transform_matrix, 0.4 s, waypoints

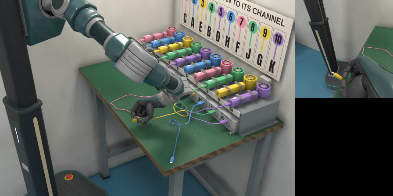R 153 -381 48, -63 5 -78, 11 99 -3, 0, tips 18 40 106, 20 54 109, 7 44 67, -10 42 60, -21 40 54. Base. Camera -665 -1125 892, 64 54 -55, 65 -76 0
matrix: -0.768 0.114 -0.630 0.153 0.109 0.993 0.047 -0.381 0.631 -0.032 -0.775 0.048; gripper: 0.000; thumb: 0.018 0.040 0.106; index: 0.020 0.054 0.109; middle: 0.007 0.044 0.067; ring: -0.010 0.042 0.060; little: -0.021 0.040 0.054
base: 0.000 0.000 0.000

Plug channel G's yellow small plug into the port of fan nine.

matrix: -0.748 -0.025 -0.663 0.143 0.007 0.999 -0.045 -0.406 0.664 -0.038 -0.747 0.051; thumb: 0.018 0.045 0.103; index: 0.020 0.047 0.104; ring: -0.010 0.042 0.059; little: -0.021 0.041 0.053
